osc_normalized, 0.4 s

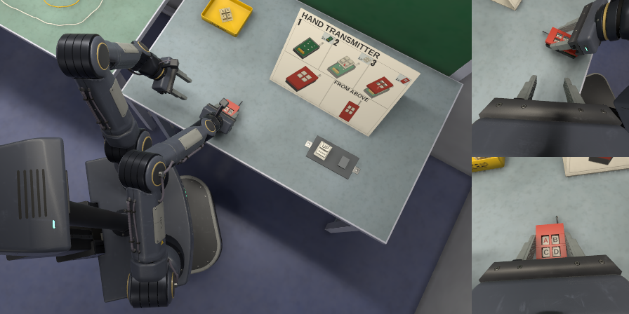R 382 323 34, 47 48 -74, 71 -71 -2, 56. L 250 407 108, 53 -25 -81, -42 -91 0, 55. Base. Camera 308 -131 1348, 5 21 -98, 98 -21 0

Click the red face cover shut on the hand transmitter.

[0.001, 0.002, -0.051, 0.000, 0.000, 0.000, 0.15, 0.000, 0.000, 0.000, 0.000, 0.000, 0.000, 0.00, 0.000, 0.000, 0.000]
